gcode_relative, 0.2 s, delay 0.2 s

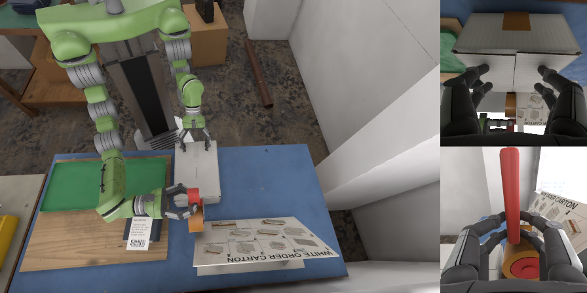R 748 -21 1045, 39 92 0, 92 -39 2, 15, tips 18 -16 145, 18 15 146, -18 15 146, -18 -16 146. L 508 86 929, 55 -23 -80, 38 93 -1, 82, tips 18 49 147, 18 -49 146, -18 -48 147, -18 48 147. Base. Camera 909 -50 1713, -40 26 -88, 46 89 5

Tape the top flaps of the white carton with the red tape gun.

T1 G91 G1 X-14.5 Y5.5 Z-0.8 A0.3 B0.3 C0.3 S0.6
T1 M100 (ring) 0.0 -1.6 1.5
T2 G91 G1 X0.0 Y0.0 Z0.0 A0.0 B0.0 C0.0 S83.3
T2 M100 (thumb) 0.8 -1.2 -0.8
T2 M100 (index) 0.0 0.9 0.6
